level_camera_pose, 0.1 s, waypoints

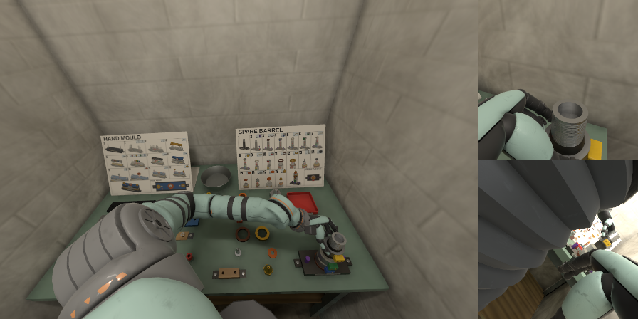R 213 625 -122, -2 93 36, -19 -36 91, 81, tips 13 -10 103, 18 89 104, 3 90 105. L 248 504 217, 48 68 -56, -75 -2 -66, 31, tips 12 -9 105, 12 -67 105, 5 -37 53. Base. Head 45 36. Camera 638, -3 63 78, 100 5 0
R553656220498593536481464591081t500500500i500500500m500500500 L562626304548568444425498434031t500500500i500500500m500500500 B500500500 E500500

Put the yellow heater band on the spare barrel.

R553656220497593536480464591081 L562631304548568444425498434017t502477496i503524495 E495500
